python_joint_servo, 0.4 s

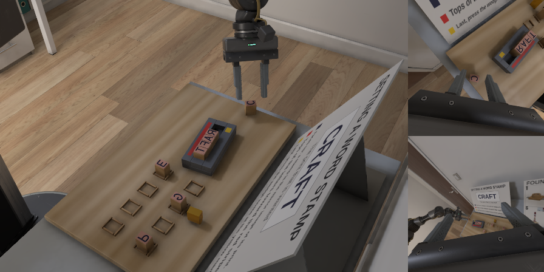R joints 170 57 -127 144 -37 -9 -7, 445 -202 479, 79 52 -34, 41 -85 -34, 110. L joints 103 40 -122 87 -41 17 -99, 632 263 79, 21 -39 -90, -88 -47 0, 44. Torso joints 681. Camera 836 -460 680, -29 65 -70, 92 38 -3
right.servo_j([2.961, 0.997, -2.211, 2.508, -0.650, -0.162, -0.126])
right.gripper.move(0.110)
left.servo_j([1.790, 0.694, -2.124, 1.514, -0.710, 0.291, -1.730])
left.gripper.move(0.044)
torso.move(0.681)

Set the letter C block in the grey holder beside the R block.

left.servo_j([1.781, 0.691, -2.124, 1.509, -0.705, 0.289, -1.733])
